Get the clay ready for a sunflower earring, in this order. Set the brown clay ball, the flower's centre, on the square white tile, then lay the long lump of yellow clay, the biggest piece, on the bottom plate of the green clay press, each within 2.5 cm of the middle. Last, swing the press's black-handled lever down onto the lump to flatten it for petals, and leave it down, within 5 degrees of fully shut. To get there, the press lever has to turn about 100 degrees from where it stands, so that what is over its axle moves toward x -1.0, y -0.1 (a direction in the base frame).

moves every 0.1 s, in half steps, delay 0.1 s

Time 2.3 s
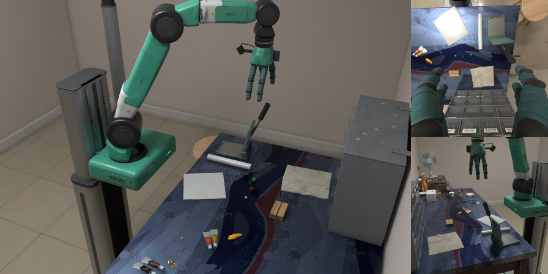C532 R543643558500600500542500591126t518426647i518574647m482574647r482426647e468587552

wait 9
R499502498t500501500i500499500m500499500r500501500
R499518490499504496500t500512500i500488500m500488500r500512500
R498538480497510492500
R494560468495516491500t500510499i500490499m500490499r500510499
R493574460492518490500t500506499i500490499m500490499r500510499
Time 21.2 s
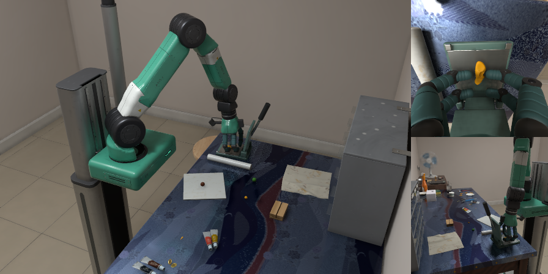C532 R526728593517598495532500595022t518481630i518519631m482519630r482481630e482600579

hold
R500488500t500496500i500504500m500504500r500496500
R498468501
R496442501
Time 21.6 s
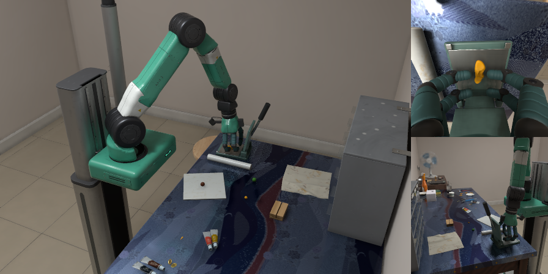C532 R526725593517598495532500595028t518478630i518522631m482521631r482478630e480599578

R491422503
R485406505
R479400507
R476400510
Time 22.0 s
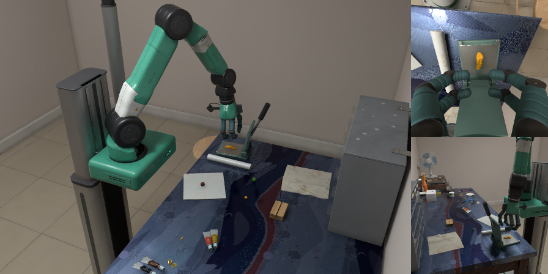C532 R523709594517598495532499595030t518477630i518523631m482523631r482477630e471592574

R476404510
R479418507
R485436505
R491460503
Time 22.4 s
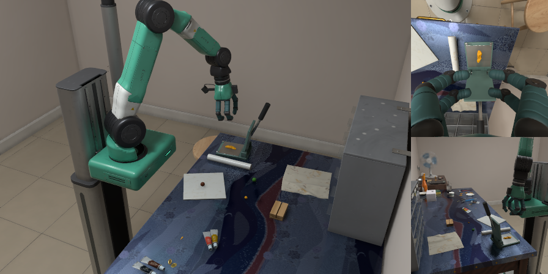C532 R518689596517598495532499595030t518477630i518523631m482523631r482477630e455583567

hold
R500498500
R500502500
hold
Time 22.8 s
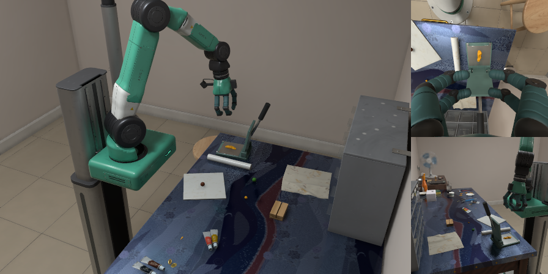C532 R518687596517598495532500595030t518477630i518523631m482523631r482477630e454583566

R502500499
R519500494496500495500
R540500487494500489500
R562500477494500483500
R579500472492500477500
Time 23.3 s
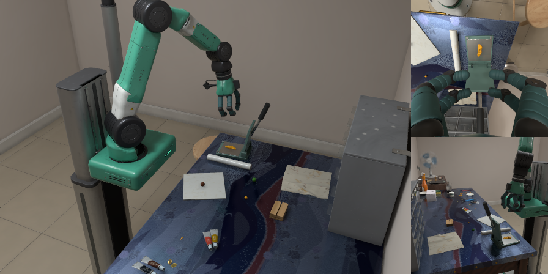C532 R526687593523597492532500595030t518477630i518523631m482523631r482477630e457584567

R589500469491502473500
R593498469491502472500
R583496471492500475500
R570494475494500481500
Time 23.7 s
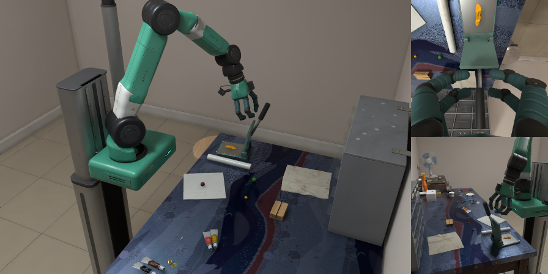C532 R544686587540591486533500594030t518477630i518523631m482523631r482477630e464586568

R553494482496500489500
R538496487
R521498493
hold
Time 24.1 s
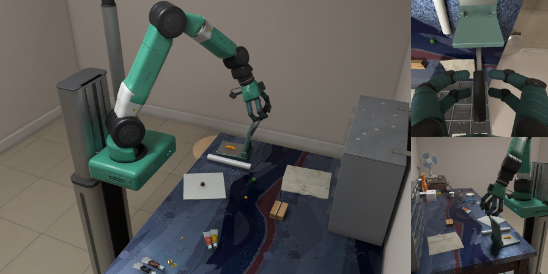C532 R553686584544588485533500594030t518477630i518523631m482523631r482477630e468588568

hold
hold
R498500501t500507500i500495500m500495500r500505500
R496498501
R494498502i500495500m500495500r500505500
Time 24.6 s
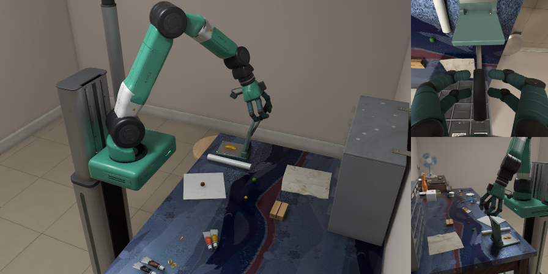C532 R553685584544588485533500594022t518482630i518520631m482519631r482480631e467588568

R494498502i500495500m500495500r500505500
R494498502t500501500i500495500m500495500r500505500
R492498503t500502500i500495500m500495500r500505500
R489498504t500503500i500495500m500495500r500505500
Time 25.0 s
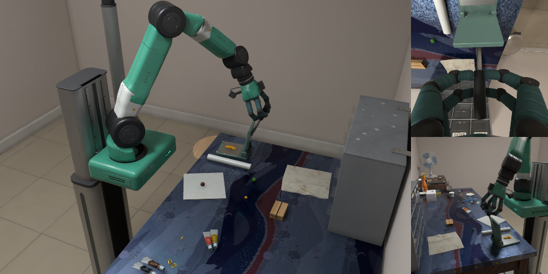C532 R551685584544588485533500594013t518485630i518514631m482514631r482486631e466588568

R481494506t500503500i500495500m500499500r500501500
R470492510t500504500i500499500m500501500r500499500
R460492513501500502500t500504500i500500499
R451494516t500504500
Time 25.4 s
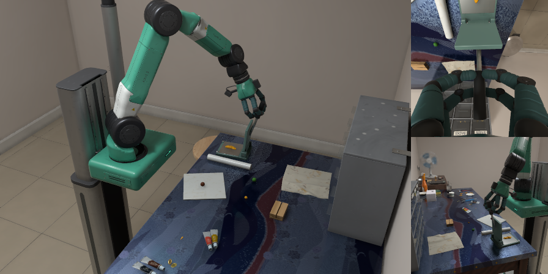C532 R546684586544588485533500594006t518489630i518512631m482514631r482486631e462586567

R442496521t500504500i500501500
R432500524501500502500t500504500
R427506526t500503500
R425514527t500499499i500498499m500497498r500503498
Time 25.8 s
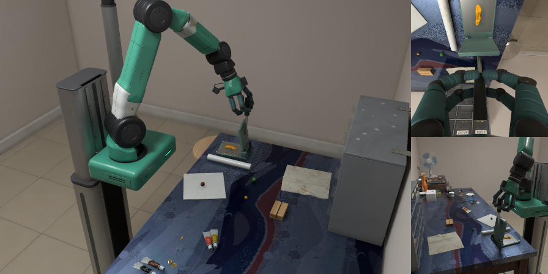C532 R532684591544589485533500594002t518494630i518513631m482514631r482485631e454583567

R423522528501500502500t500502498i500493497m500492496r500508496
R425532527t500502500i500495500m500495500r500505500
R427540526501500504500i500496501m500496501r500503501
R430548525i500497501m500497502r500503502
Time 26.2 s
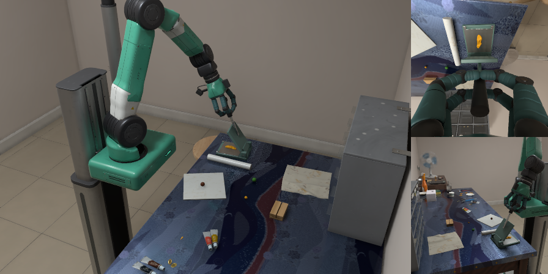C532 R516690597543589485533500594000t518495631i518508631m482509630r482491630e449582569

R437554521i500496500m500496501r500504501
R445558518t500500499i500498499m500498500r500502500
R453558516501500504500t500504498i500494497m500495497r500504497
R461556515t500506496i500492495m500493495r500507495
